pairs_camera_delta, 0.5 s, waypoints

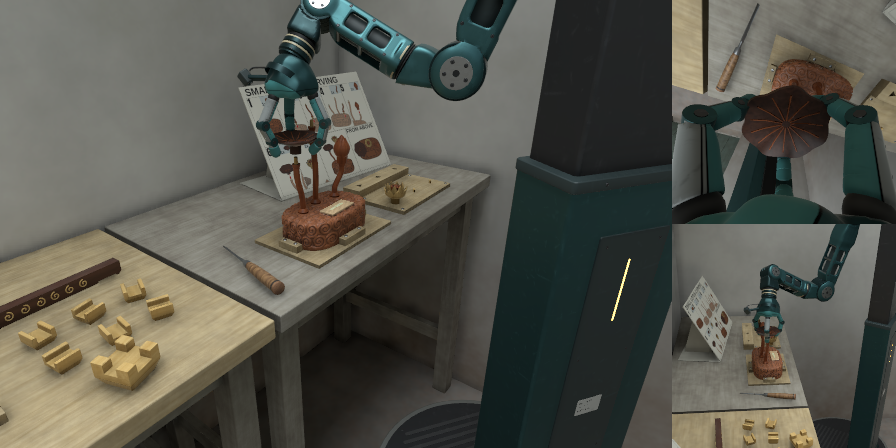R -78 -147 875, 1 91 42, 74 -29 60, 61, tips 0 -42 152, 33 19 152, -32 18 152. Base. Camera 443, -1 -91 -42

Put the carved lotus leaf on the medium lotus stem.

position x=+0 y=+18 z=+7 grip=-15 thumb thumb_x=+0 thumb_y=+4 thumb_z=+0 index index_x=-7 index_y=-2 index_z=+0 middle middle_x=+7 middle_y=-3 middle_z=-1 | base forward=+0 left=+0 turn_left=+0.0
